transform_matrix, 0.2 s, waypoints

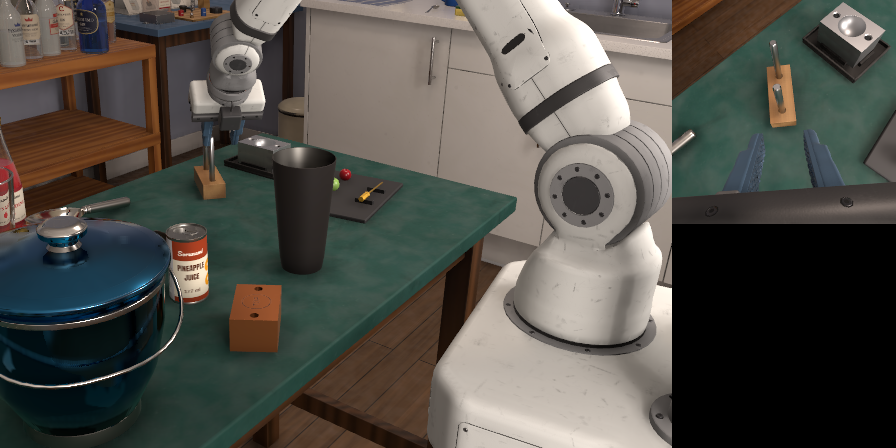R 692 -221 131, 43 -42 -80, -71 -70 -1, 36. Base. Camera -15 798 530, 39 -82 -41, -89 -45 4
matrix: 0.559 -0.712 0.426 0.692 -0.576 -0.702 -0.418 -0.221 0.596 -0.012 -0.803 0.131; gripper: 0.036
base: 0.000 0.000 0.000

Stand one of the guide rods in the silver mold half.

matrix: 0.559 -0.710 0.427 0.703 -0.575 -0.704 -0.417 -0.231 0.597 -0.013 -0.802 0.127
